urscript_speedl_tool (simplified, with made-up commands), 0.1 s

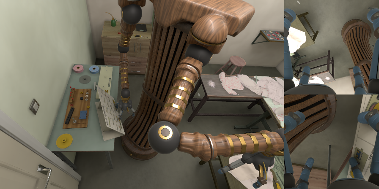R -39 1306 779, 0 100 0, -90 0 43, 160, tips 0 -90 179, 88 -1 179, 0 89 179, -89 0 179. L 536 737 191, 0 100 0, -91 0 -42, 195, tips 0 110 179, 110 0 179, 0 -110 179, -110 0 179. Base. Camera 1339, 8 79 60, 100 -10 0

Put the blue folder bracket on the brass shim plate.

right: speedl(in_tool([0.025, -0.001, 0.001, 0.00, -0.01, 0.08]), a=5)
right: rq_move(46)
right: set_thumb([0.000, 0.000, 0.000])
right: set_index([0.000, 0.000, 0.000])
right: set_middle([0.000, 0.000, 0.000])
right: set_ring([0.000, 0.000, 0.000])
left: speedl(in_tool([0.000, 0.000, 0.000, 0.00, 0.00, 0.00]), a=5)
left: rq_move(0)
left: set_thumb([0.000, 0.000, 0.000])
left: set_index([0.000, 0.000, 0.000])
left: set_middle([0.000, 0.000, 0.000])
left: set_ring([0.000, 0.000, 0.000])
set_base([0.000, 0.000, 0.00])
